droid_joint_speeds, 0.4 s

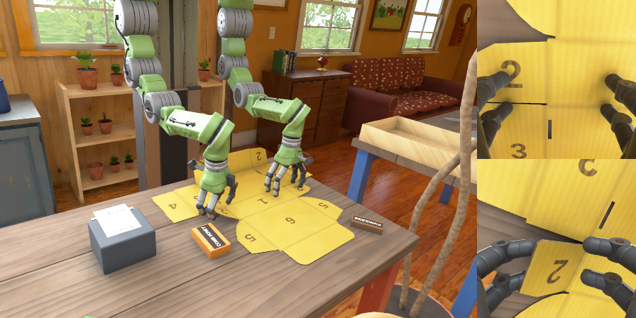R joints 0 12 37 51 136 137 15, 542 -167 24, -12 13 -98, -41 90 17, 41, tips 18 -25 130, 18 32 131, -18 32 131, -18 -32 131. L joints -11 3 48 49 43 -124 145, 538 109 17, 0 0 -100, 2 -100 0, 98, tips 19 58 147, 18 -57 147, -18 -58 147, -18 59 147. Torso joints 691. Base. Camera 1185 -613 538, -71 57 -41, 60 80 7

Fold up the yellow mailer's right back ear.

[0.01, 0.00, 0.00, 0.00, 0.00, 0.00, -0.01, 0.62, 0.002, -0.013, -0.001, 0.000, 0.000, 0.000, 0.000, 0.000, 0.000, 0.000, 0.000, 0.000, 0.00, 0.00, 0.00, 0.00, 0.00, 0.00, 0.00, 0.25, 0.000, 0.000, 0.000, 0.000, -0.002, -0.001, 0.000, 0.000, 0.000, 0.000, 0.000, 0.000, 0.000, 0.000, 0.000, -0.002]
